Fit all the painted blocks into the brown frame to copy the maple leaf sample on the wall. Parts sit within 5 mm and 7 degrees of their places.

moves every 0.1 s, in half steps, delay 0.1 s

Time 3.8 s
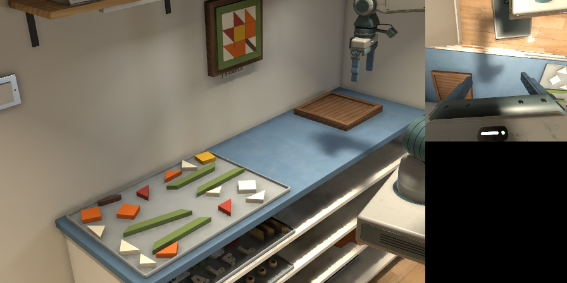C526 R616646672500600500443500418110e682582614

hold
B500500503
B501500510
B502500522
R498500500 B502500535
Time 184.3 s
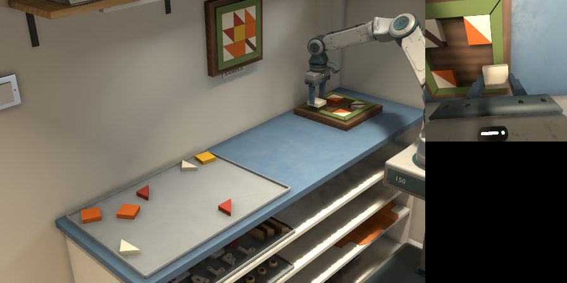C526 R598705767500600499430500429055e662623711

R519500536
R508500515
R503498506
hold
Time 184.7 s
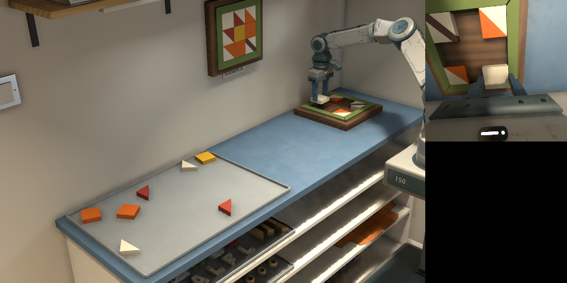C526 R600705772500600500429500430055e662625712

hold
R500510498
R499520496
R499522496e507516509
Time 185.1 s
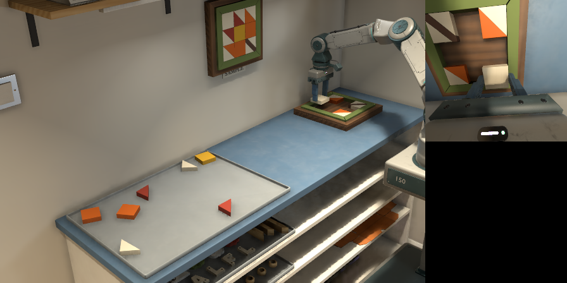C526 R600707771500600500429500430055e662626712

R497514496e511518508
hold
hold
hold
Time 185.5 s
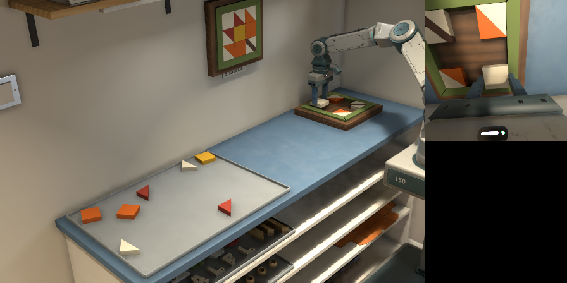C526 R600708771500600500429500430055e663628714

hold
R502510500
R500518500
R498520500
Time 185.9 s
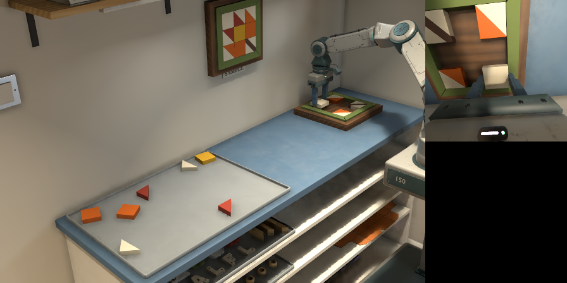C526 R600710771500600500428500430055e663629714

R494516501500500502500
hold
hold
hold
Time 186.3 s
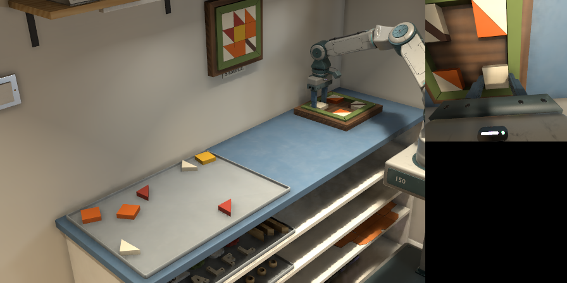C526 R600712771499600500428500430055e663630714

hold
hold
R500500498500500500510
R500500498500500500508
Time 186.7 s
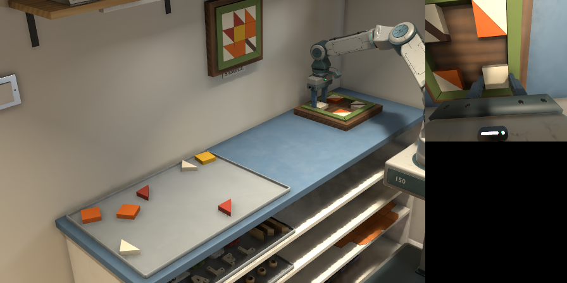C526 R599712771499600500428500430063e663630714

R500500500
hold
R500490500
R498474498
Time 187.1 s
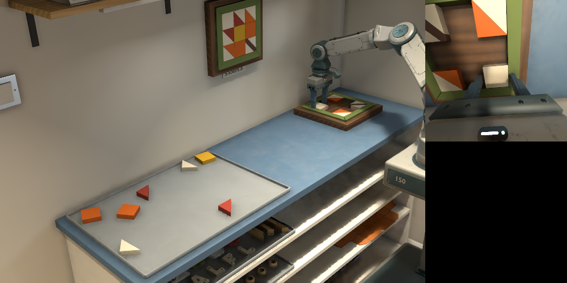C526 R599711771499600500428500430063e663630714

R483464484
R456468462
R428478436
R407490417
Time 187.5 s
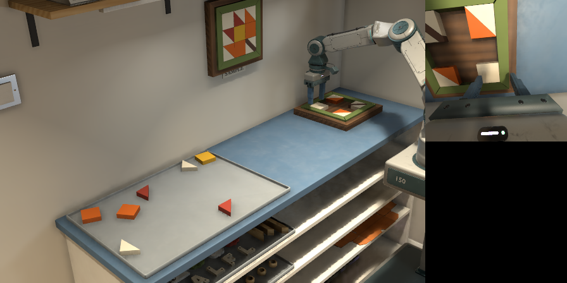C526 R592706764499600500428500430063e660625712

R399500408
R395502405
R395502405500498498500
R393504405
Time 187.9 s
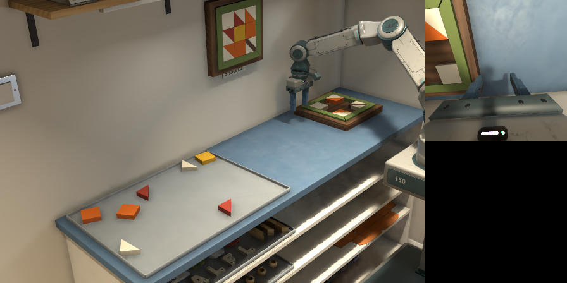C526 R568706742500600500429500430063e647623708

R393506407
R395504406
R397502404500498500500
R395504405
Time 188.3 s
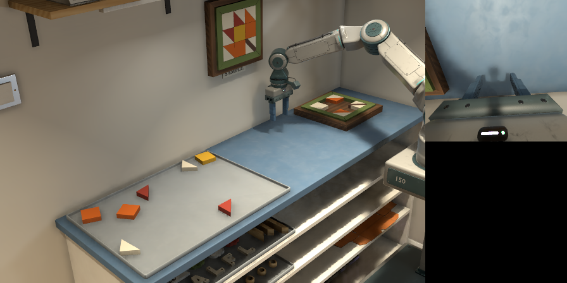C526 R549707725501600500429500429063e630625703

R400504412
R412504422
R430502438
R451502455
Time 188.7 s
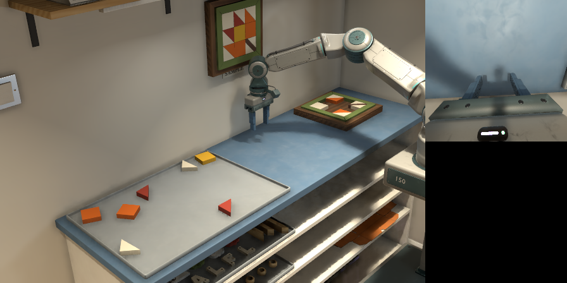C526 R529707708501600500430500429063e615629695

R472502474
R488500490
hold
hold
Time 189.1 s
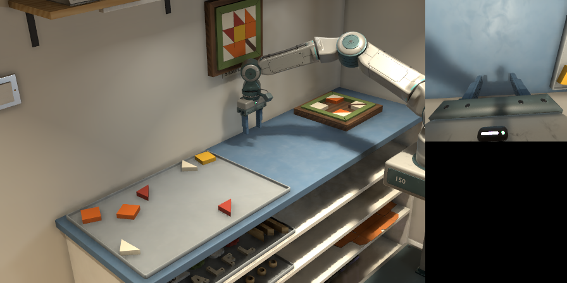C526 R527708706500600500430500429063e612630693

hold
B506500500
B516500500
B529500500
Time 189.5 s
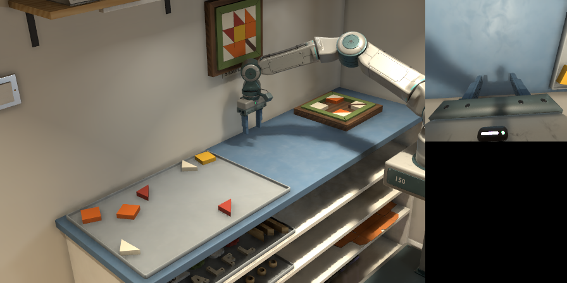C526 R524707703500600500430500429063e610630691

R497500496 B541500501
B551500501
B559500501
B565500500
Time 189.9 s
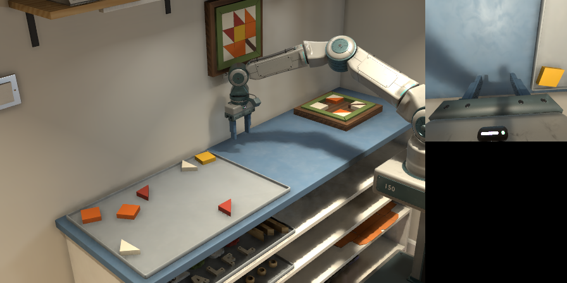C526 R511707691500600500430500429063e596630678

B569500500
B570500500
B569500501
B566500501
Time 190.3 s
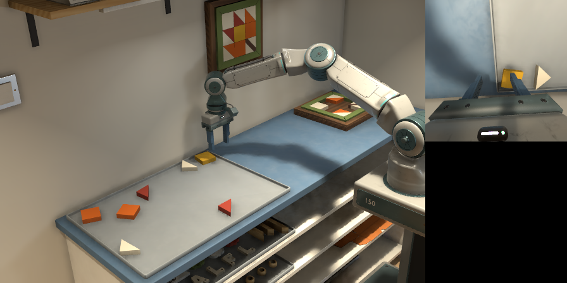C526 R488707668500600500430500429063e576630658

B561500500
B553500500
B543500500
B532500500
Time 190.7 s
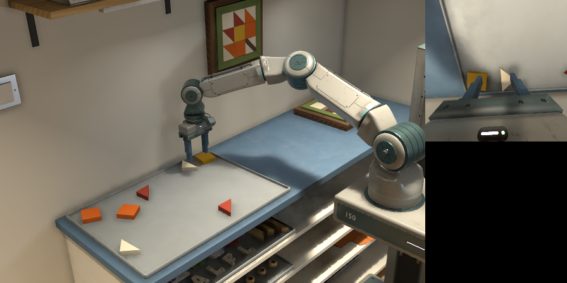C526 R473708654500600500430500429063e559630643

B520500500
hold
hold
hold
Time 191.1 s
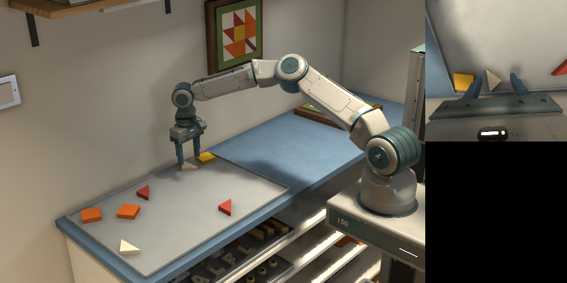C526 R471707652500600500430500429063e556630639

hold
hold
hold
R490508514500500500490
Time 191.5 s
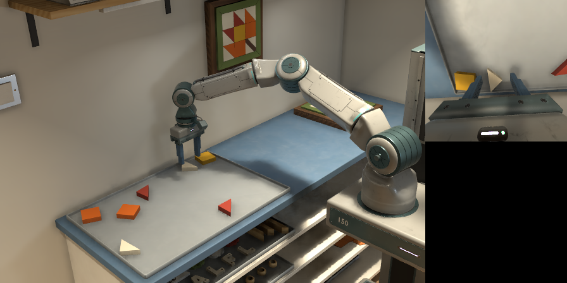C526 R471707652500600500430500429062e556630639

R481518525
R478536528500498500500
R483544521
R490538512
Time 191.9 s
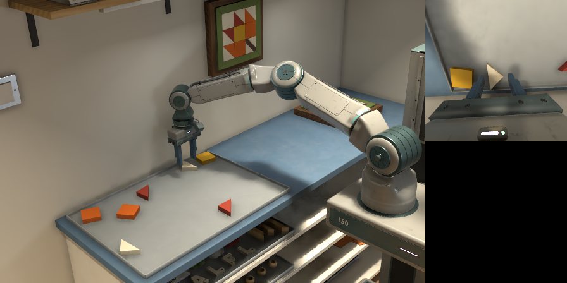C526 R467715657500600500431500428053e551638639

R497526505
hold
hold
hold
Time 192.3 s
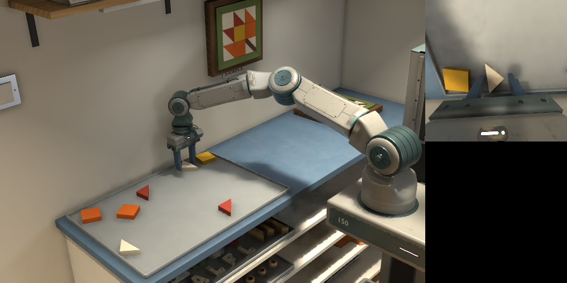C526 R467717657500600500431500428053e551640639

R500500500500500500482
hold
hold
hold
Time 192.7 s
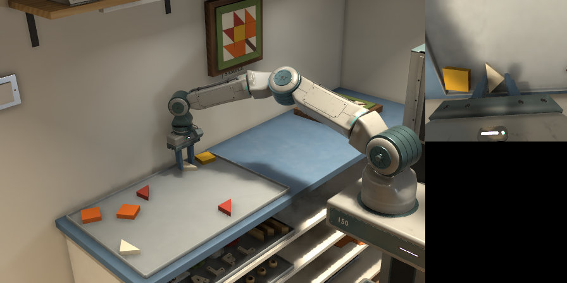C526 R467717657500600500431500428038e551640639

R500498500500500500496
R500484500
R504466499
R524448500500504500500
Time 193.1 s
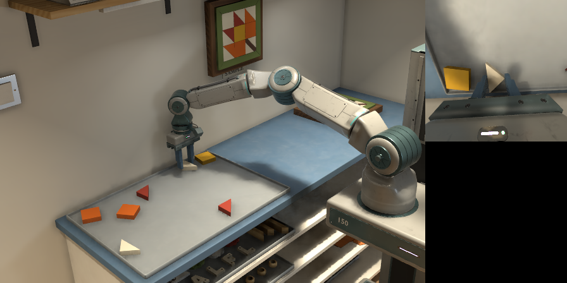C526 R467713657500600500431500428038e551639638

R549440505500512500500
R579452531500530500500
R598472558498548500500
R603490582498568500500
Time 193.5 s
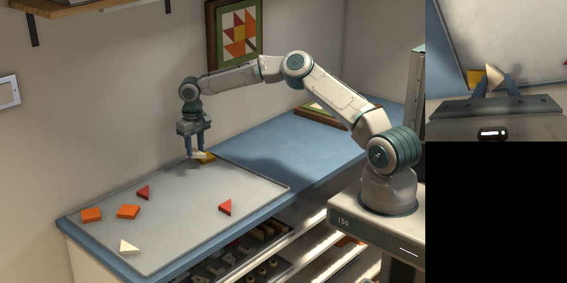C526 R484705665500600500415500447038e565626644

R600496590498580500500
R597500593500588498500e574490533
R597502593500592498500e569494530
R594502591500594500500e569500530
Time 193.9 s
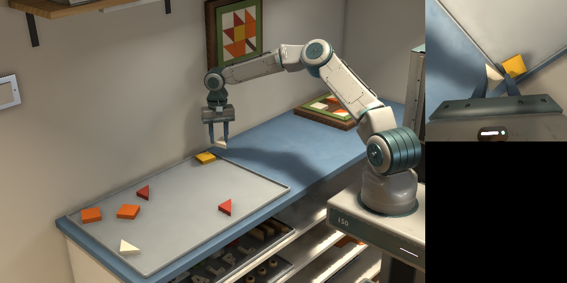C526 R501705682500600499400500499038e580623651

R590500588502594500500e562498523
R590500588502594500500e560508525
R590500586500596500500e556508520
R598500585500596500500e557508518
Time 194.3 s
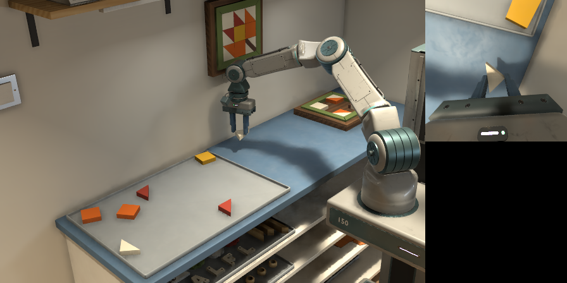C526 R522705702499600500427500568038e593624656

R602500584500594500500e558512520
R606500585500588498500e555512516
R603502584500580498500e551518515
R594500575502566500500e545520516
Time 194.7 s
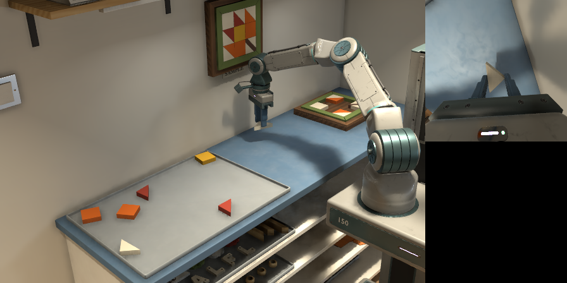C526 R543705719500600499479501598038e604626659

R580502565502550500500e536522513
R560498548500532500500
R539500531500520498500
R518500515
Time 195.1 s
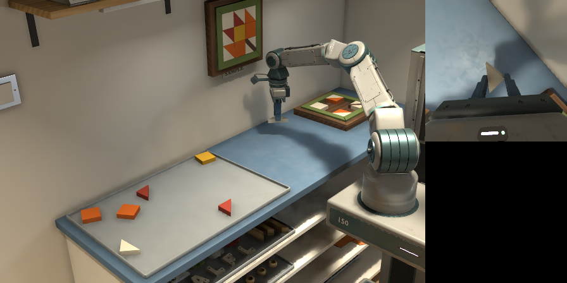C526 R554705727500600499499501600038e609630661

R507500505
hold
hold
B496500501
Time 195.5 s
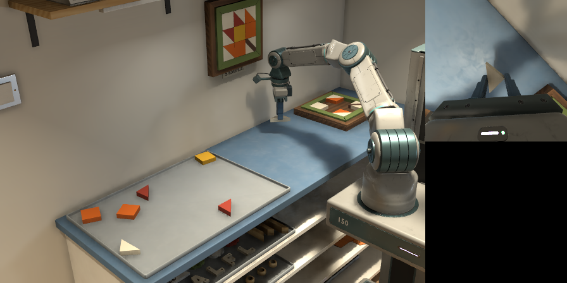C526 R555705728500600500500500600038e609630661

B485500502
B470500505
R502500502500502502500 B455500507
B445500510
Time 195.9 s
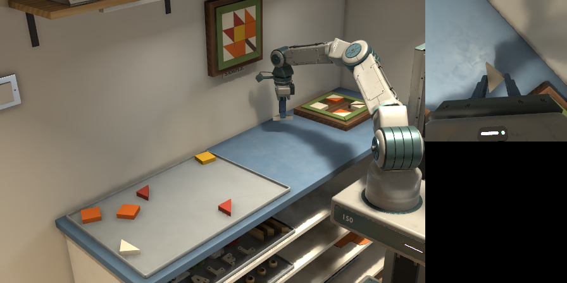C526 R560705735500600500500500600038e616630668

B440499511
B441499511
B446499509
B457500506
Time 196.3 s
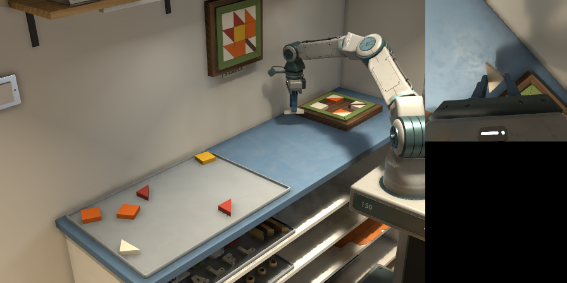C526 R573705749499600500497500600038e630630684

B472500504
B487500501
B489500499
B478500497
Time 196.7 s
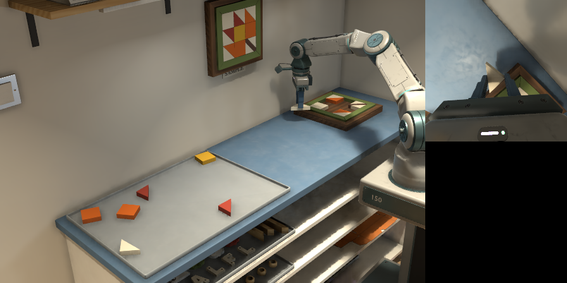C526 R577705754500600500496500600038e636630690

B461500494
B448500491
B441501490
B440501490
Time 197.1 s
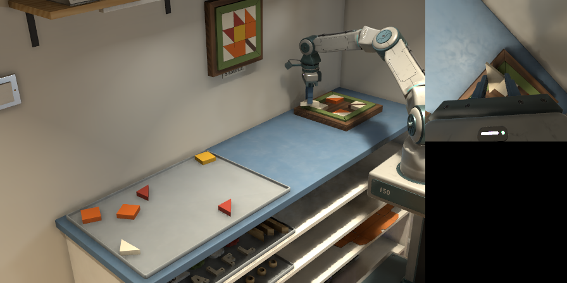C526 R593705770500600500498500600038e650630704

B444501491
B453500494
B467500496
B484500499
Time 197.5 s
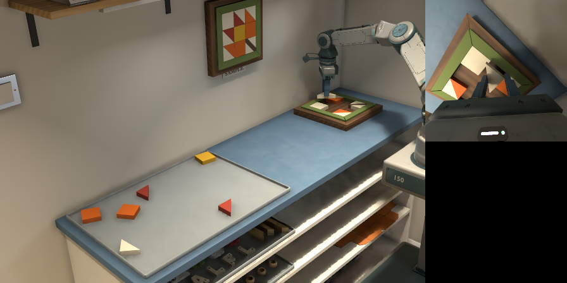C526 R611705785499600500500500600038e666630719

hold
hold
hold
hold
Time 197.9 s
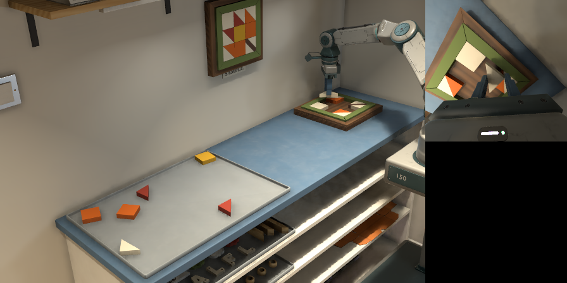C526 R611705786500600500500500600038e667630719

hold
R496510499
R493520497
R493520497500498498500
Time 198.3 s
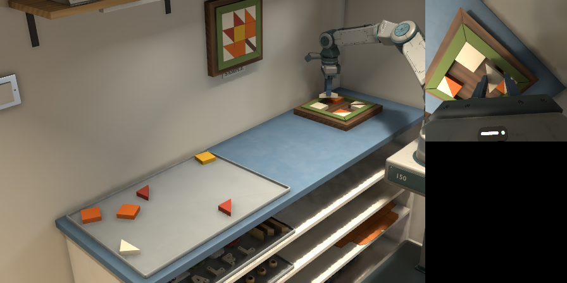C526 R610707786500600500501500600038e666631719

R495512497
R498506498
hold
hold
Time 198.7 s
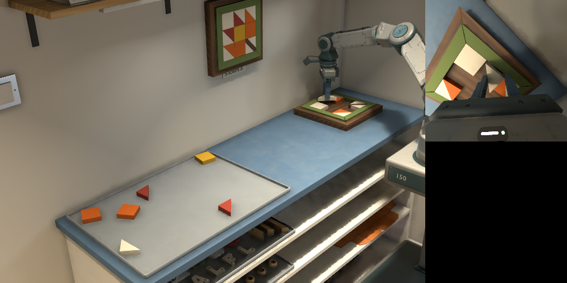C526 R610708785500600500500500600038e665631720

hold
R500510500
R500518502
R500520502
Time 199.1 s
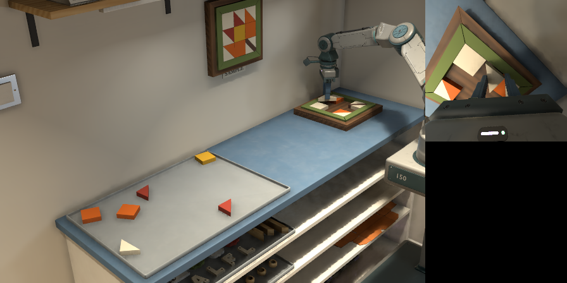C526 R610711785500600500500500600038e665632720

R501514504
R500508502
R500504502500500502500
hold
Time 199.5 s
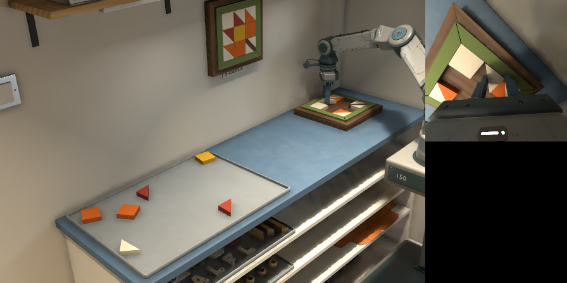C526 R610712786500600500500500600038e665634720

hold
R500500500500500500515
hold
hold
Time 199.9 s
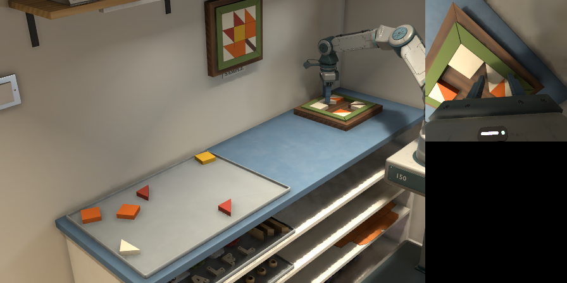C526 R610712786500600500500500600053e665634720

R500490498
R499472496
R487462478500498500500
R468464448500494500500
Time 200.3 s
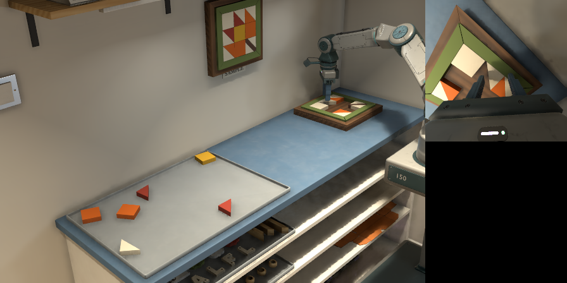C526 R608707783499600500499500600053e666631719

R447478413500486500500
R433488391500476500500
R427498379500466500500
R425500378500458500500
